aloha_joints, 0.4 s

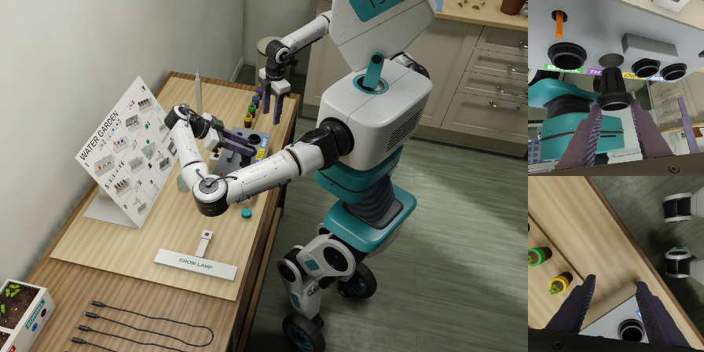R joints 110 10 -105 95 -71 77 5, 412 10 133, 0 0 -100, -97 25 0, 58. L joints 60 70 -59 100 -44 95 -89, 328 225 168, -42 -71 -57, 86 -51 0, 41. Torso joints 327. Base. Camera -416 1030 1148, 45 -54 -71, -73 -68 6
[1.047, 1.226, -1.035, 1.754, -0.769, 1.656, -1.550, 0.32, 1.912, 0.180, -1.834, 1.657, -1.245, 1.350, 0.079, 0.46, 0.327, 0.000, 0.000, 0.000]

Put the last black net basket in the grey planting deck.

[1.012, 1.216, -1.046, 1.732, -0.790, 1.635, -1.590, 0.30, 1.911, 0.180, -1.834, 1.655, -1.245, 1.350, 0.078, 0.46, 0.327, 0.000, 0.000, 0.000]
